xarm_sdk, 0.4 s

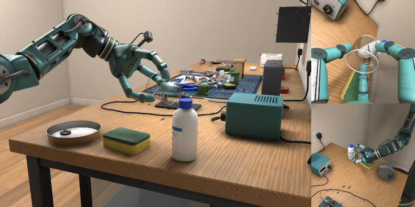R 311 449 134, 86 -13 -48, -3 -97 22, 53, tips 0 -35 152, 31 18 152, -30 17 152. Camera 574 -190 270, -38 89 -25, 92 39 0
arm.set_servo_cartesian([310.5, 448.7, 133.8, 155.1, -57.8, 20.0])
arm.set_gripper_position(305)
arm.move_thumb(0.0, -34.5, 152.1)
arm.move_index(30.8, 17.8, 152.0)
arm.move_middle(-29.8, 17.2, 151.9)

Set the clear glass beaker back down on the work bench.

arm.set_servo_cartesian([387.7, 475.9, 139.9, 171.6, -44.2, 2.6])
arm.set_gripper_position(219)
arm.move_thumb(0.0, -21.4, 148.1)
arm.move_index(16.9, 4.8, 146.1)
arm.move_middle(-15.8, 7.2, 146.9)
